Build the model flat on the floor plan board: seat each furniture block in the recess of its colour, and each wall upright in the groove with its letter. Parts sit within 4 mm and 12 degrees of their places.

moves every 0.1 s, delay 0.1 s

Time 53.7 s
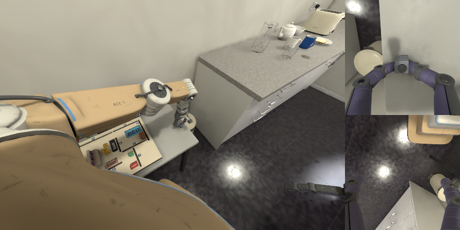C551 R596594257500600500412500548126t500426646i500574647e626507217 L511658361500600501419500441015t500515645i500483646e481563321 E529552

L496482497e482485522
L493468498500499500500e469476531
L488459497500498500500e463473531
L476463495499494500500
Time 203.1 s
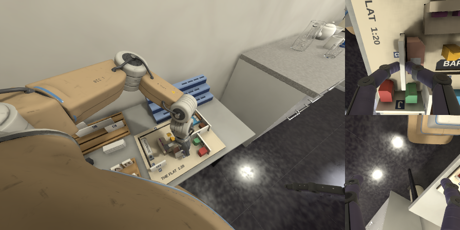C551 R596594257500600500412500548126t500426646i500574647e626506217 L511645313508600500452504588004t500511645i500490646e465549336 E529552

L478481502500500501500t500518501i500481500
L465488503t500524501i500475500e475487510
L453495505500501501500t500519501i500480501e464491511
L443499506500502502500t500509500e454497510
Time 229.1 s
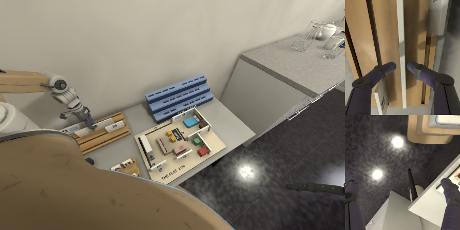C551 R596594258500600500412500548126t500426646i500574647e627507217 L381646352500600500450500587016t500515646i500482646e377540310 E529552

L500501499t500495500i500504500
Lt500495500i500504500
Lt500495500i500504500
L501498499t500495500i500505500
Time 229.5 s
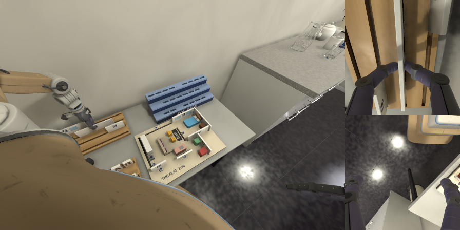C551 R596594258500600500412500548126t500426646i500574647e627507217 L381648352500600500450500587006t500510646i500487647e378540311 E529552

Lt500495498i500508497
Lt500485492i500523488
Lt500476484i500536477
Lt500474483i500538474
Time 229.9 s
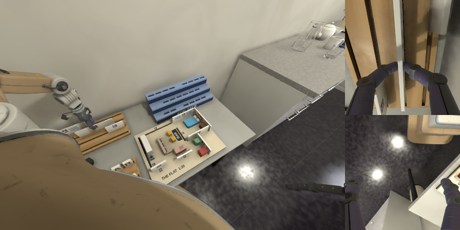C551 R596594258500600500412500548126t500426646i500574647e627507217 L381647352500600500450500587002t500507646i500488646e378540311 E529552

Lt500474483i500539474
Lt500475484
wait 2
L500491499
L501482498
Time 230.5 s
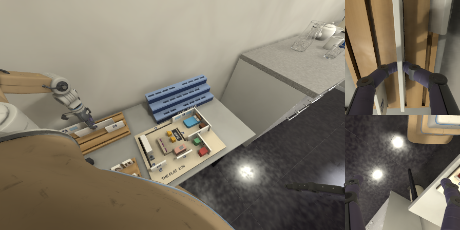C551 R596594258500600500412500548126t500426646i500574647e627507217 L381647352500600500450500587001t500506645i500488646e378540311 E529552

L506470495500497501500
L514461493499493500500
L525462487499486500500
L535472482499480500500
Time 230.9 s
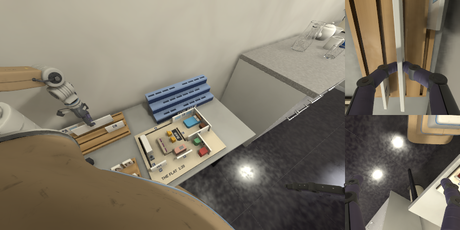C551 R596594258500600500412500548126t500426646i500574647e627507217 L384636351500600500446500584001t500506645i500488646e374538306 E529552

L545484478499474499500
L553493474499469498500
L557498472498468498500
L558499471498467498500
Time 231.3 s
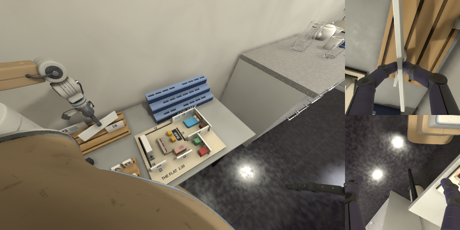C551 R596594258500600500412500548126t500426646i500574647e627507217 L402629343500600500419500559001t500506645i500488646e373537304 E529552

L558499470499467498500
L558499471499467498500
Re500500500 L559499470499467498500e532499540
L559499470499467497500e544498545
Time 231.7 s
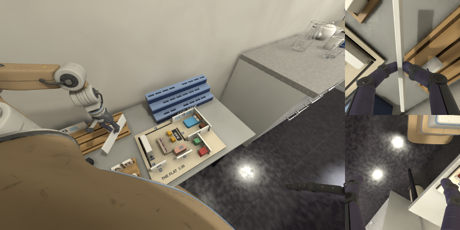C551 R596594258500600500412500548126t500426646i500574647e627506217 L426629331502600500401502515001t500506645i500488646e379538314 E529552

L554500472500468498500
L551504473500470498500
L542511478500476498500
L531518483499481498500
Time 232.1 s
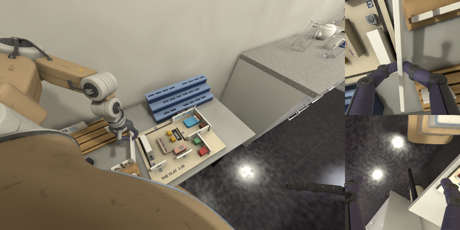C551 R596593258500600500412500548126t500426646i500574647e626506217 L450630320504600503405504469001t500506645i500488646e402538334 E529552

L519524489499488499500
L509525494500494499500
L502520497
L500512499
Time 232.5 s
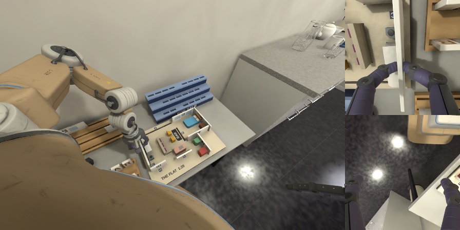C551 R596593257500600500412500548126t500426646i500574647e626506217 L459640315504600503413505452001t500506645i500488646e416547339 E529552

L499504500
hold
hold
L500499499
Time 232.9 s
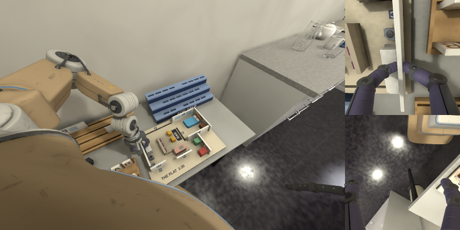C551 R596593258500600500412500548126t500426646i500574647e626506217 L459643315505600503413506451001t500506645i500488646e415549339 E529552

hold
L499499499500500499500
L499500499499500498500
L499501499499500498500
L498502500499500499500
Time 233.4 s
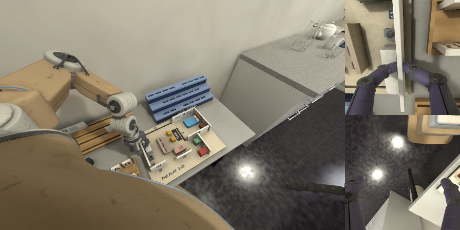C551 R596593258500600500412500548126t500426646i500574647e626506217 L459643315506600502413507451001t500506645i500488646e413549338 E529552

L499501501499500499500
L499501501
L499501500501500500500
L500502499502500501500
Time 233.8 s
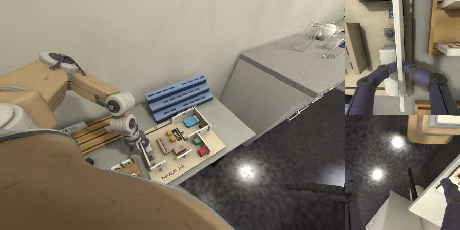C551 R596593258500600500412500548126t500426646i500574647e626506217 L459645316508600501413507451001t500506645i500488646e411550337 E529552

L501502498502500501500
L500502497502500501500
L500501497
hold
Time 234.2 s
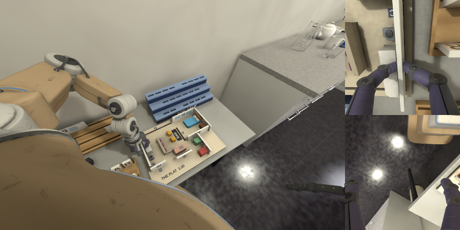C551 R596593258500600500412500548126t500426646i500574647e626506217 L459646315506600504413507451001t500506645i500488646e414551338 E529552

hold
Lt500487493i500522489
L499497500t500500499i500501500
L497492501500502500500t500502500i500498500
L494487502500504500500t500503500i500496500
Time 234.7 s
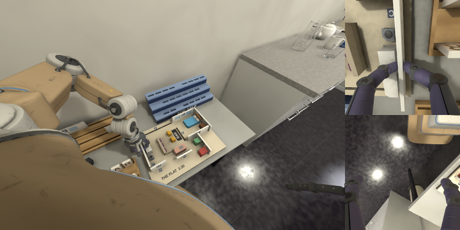C551 R596593258500600500412500548126t500426646i500574647e626506217 L459646315506600504413507452004t500508645i500488646e414551338 E529552

L485483505500509501500t500512500i500490500e483482497
L475482509500515501500t500528500i500476500
L461487512499523501500t500525500i500480500
L450495512499528501500t500515500i500487500
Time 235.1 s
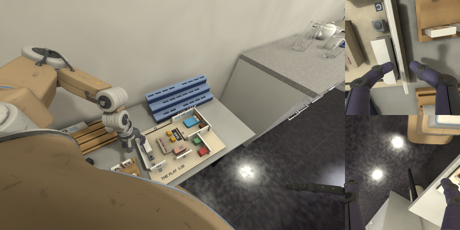C551 R596594258500600500412500548126t500426646i500574647e626506217 L451639318506600502406506468036t500526646i500473647e405545335 E529552

L443499508500531502500
L440499502500532502500
L439499495500533502500
L440499489501532502500
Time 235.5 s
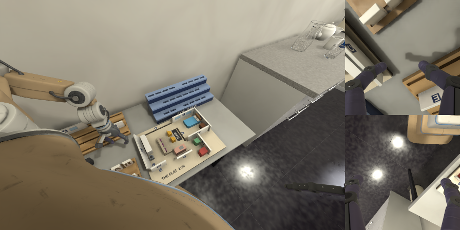C551 R596594258500600500412500548126t500426646i500574647e627506217 L424639321504600499402504518053t500535646i500466647e377540310 E529552

L441499482501532502500
L444499476501532502500e476491440
L448501470501531502500e483492441
L452504467501530502500e489492445
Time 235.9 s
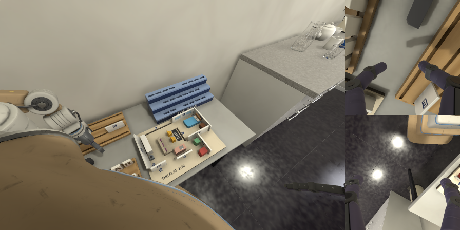C551 R596594258500600500412500548126t500426646i500574647e627506217 L402639313502600499417502555053t500535646i500466647e368536291 E529552

L460509467501526502500
L470514471501521501500
L480512478501515501500
L489506486501509501500
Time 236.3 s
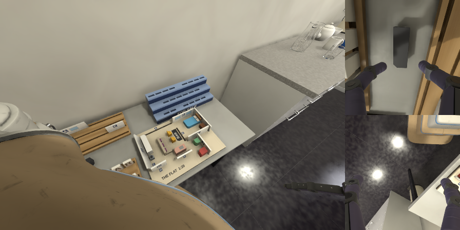C551 R596594258500600500412500548126t500426646i500574647e627507218 L386645301500600499440501580053t500535646i500466647e365534272 E529552

L495502493
L498500497500501500500
hold
hold
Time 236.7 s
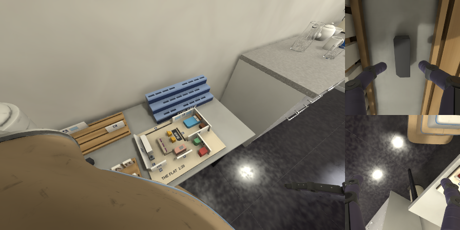C551 R596594258500600500412500548126t500426646i500574647e627507218 L384646298500600500445500583053t500535646i500466647e365533269 E529552

L501504499t500495500i500505500
L501510499
L500514499t500495500i500505500
L500515499500501500500t500495500i500505500e500512505
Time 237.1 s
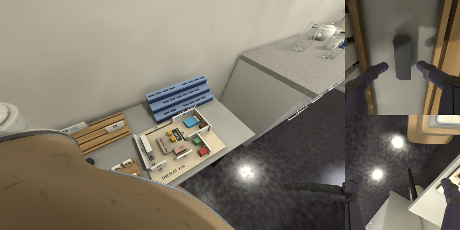C551 R596594258500600500412500548126t500426646i500574647e627507218 L384649299500600500445500583045t500531646i500469647e365535270 E529552

L500512499t500495500i500505500
L500507499t500495500i500505500
Lt500495500i500505500
L500500499t500495500i500505500
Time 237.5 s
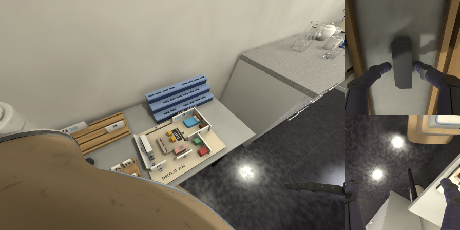C551 R596594258500600500412500548126t500426646i500574647e627507218 L384654298500600500446500584034t500525646i500474647e365538272 E529552

Lt500495500i500505500
Lt500495500i500505500
Lt500496499i500507498
Lt500486494i500523491
Lt500476488i500536481
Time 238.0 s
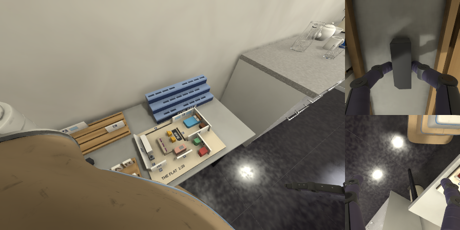C551 R596594258500600500412500548126t500426646i500574647e627507218 L384654298500600500446500584026t500521646i500478647e365539272 E529552

Lt500473486i500540477
Lt500473487
Li500540478
hold
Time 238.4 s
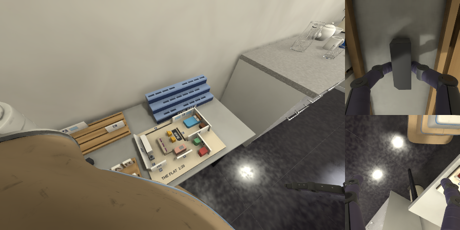C551 R596594258500600500412500548126t500426646i500574647e627507218 L384654298500600500446500584023t500519645i500479646e365539272 E529552

hold
L501491499
L501483499
L502470500
L503459501500501500500
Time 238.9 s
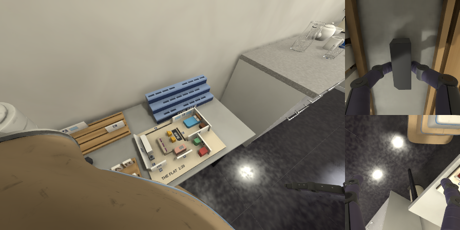C551 R596594258500600500412500548126t500426646i500574647e627507218 L384649298500600500446500584023t500519645i500479646e365536271 E529552

L510459505500505500500e501479491
L519466511500509500500
L530477518500514500500
L541489524500519500500
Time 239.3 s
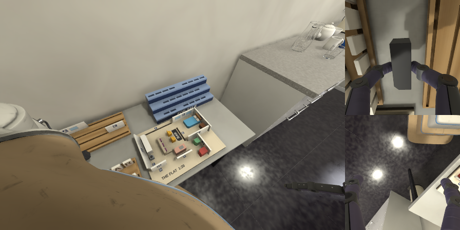C551 R596594258500600500412500548126t500426646i500574647e627507218 L390634302500600500453500589023t500519645i500479646e365528269 E529552

L549496529500522500500
L553498530500523500500
L554499528500523500500
L555498526499523500500
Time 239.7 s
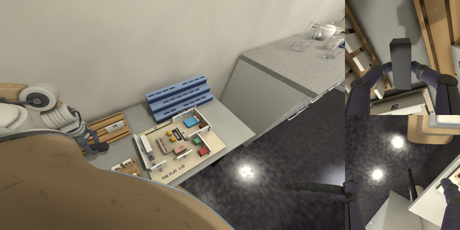C551 R596594258500600500412500548126t500426646i500574647e627507218 L414633316500600500489500599023t500519645i500479646e371535300 E529552

L557498526500523500500
L558498525500523499500
L559499524500522499500e553512553
L560499522500522500500e558504549
